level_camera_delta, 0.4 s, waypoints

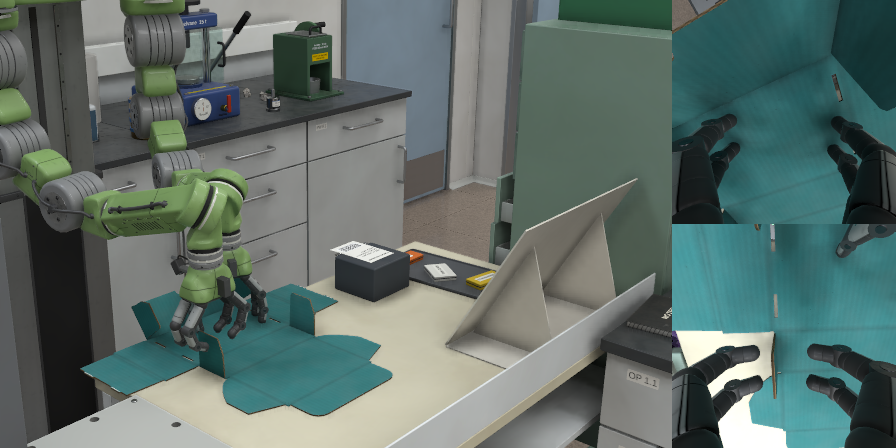R -214 735 1489, 2 100 3, 67 -3 74, 46, tips 19 -31 131, 18 31 131, -18 31 131, -18 -31 131. L -205 770 1664, 0 100 -1, 92 0 38, 105, tips 19 60 147, 18 -61 146, -18 -61 146, -18 62 147. Base. Camera 1607, 0 33 94, 100 0 0

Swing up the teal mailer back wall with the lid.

R495496488497500503499t500500500i500500500m500499500r500500500 L500509503500499500499t500501499i500502501m500500500r500498500 B500500500
